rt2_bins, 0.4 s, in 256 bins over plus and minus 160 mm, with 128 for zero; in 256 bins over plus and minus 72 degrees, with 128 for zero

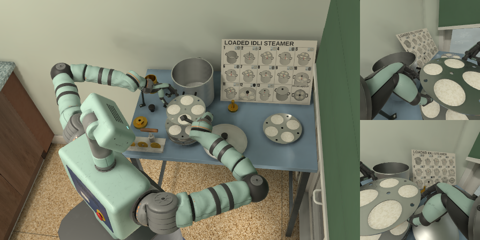R 480 43 179, 1 62 -79, 100 0 2, 29, tips 13 11 104, 13 68 105, 5 37 62. L 477 209 180, 4 -62 -79, -100 -3 -2, 28, tips 13 -11 105, 13 -67 105, 6 -37 62. Base. Camera -133 -703 1412, 35 51 -78, 72 -68 -12

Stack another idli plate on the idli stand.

0 128 128 128 128 128 128 165 128 128 128 128 128 128 128 128 128 128 128 128 128 128 128 169 128 128 128 128 128 128 128 128 128 122 133 130
